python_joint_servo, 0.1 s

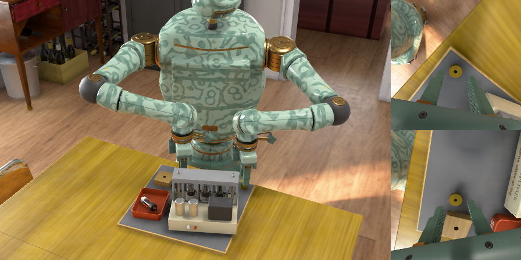R joints 103 25 -103 113 -124 94 -43, 438 -71 67, -1 -1 -100, 97 23 -1, 40. L joints 86 37 -84 114 -141 112 140, 458 133 62, 0 0 -100, 98 18 0, 40. Torso joints 211. Base. Camera 1740 95 1042, -84 -8 -53, -9 100 0
right.servo_j([1.797, 0.445, -1.790, 1.971, -2.166, 1.644, -0.756])
right.gripper.move(0.040)
left.servo_j([1.505, 0.645, -1.461, 1.996, -2.468, 1.954, 2.451])
left.gripper.move(0.040)
torso.move(0.211)
base.move(0.000, 0.000, 0.000)

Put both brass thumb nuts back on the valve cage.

right.servo_j([1.788, 0.445, -1.794, 1.968, -2.173, 1.635, -0.753])
